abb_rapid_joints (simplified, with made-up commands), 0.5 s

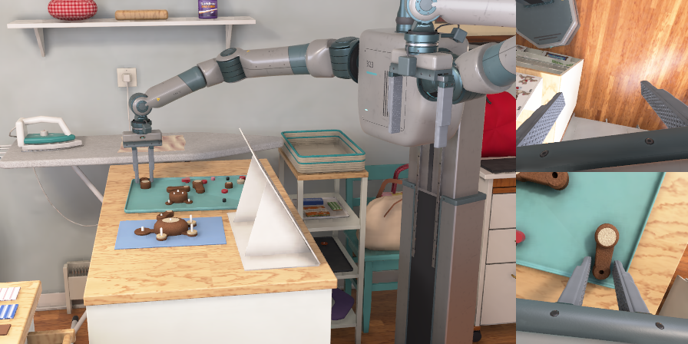R joints 77 65 -101 56 -82 68 -84, 583 -700 21, 0 0 -100, 96 -27 0, 37. L joints -5 113 23 120 -62 93 -144, 407 454 398, 0 0 -100, 0 100 0, 128. Torso joints 797. Base. Camera 1360 1517 736, -46 -84 -29, -87 48 -1
T_ROB_R: MoveAbsJ [77.3,64.9,-100.6,56.0,-81.7,68.4,-84.2], v10, fine, tool0;
T_ROB_R: g_MoveTo 37.2;
T_ROB_L: MoveAbsJ [-4.8,112.7,22.8,119.8,-61.8,92.8,-143.9], v10, fine, tool0;
T_ROB_L: g_MoveTo 128.0;
Set_torso [796.8];
Set_base [0.0,0.0,0.0];

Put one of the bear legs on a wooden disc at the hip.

T_ROB_R: MoveAbsJ [77.2,64.9,-100.6,56.0,-81.6,68.4,-84.3], v10, fine, tool0;
T_ROB_R: g_MoveTo 33.1;
Set_base [0.0,0.1,0.0];
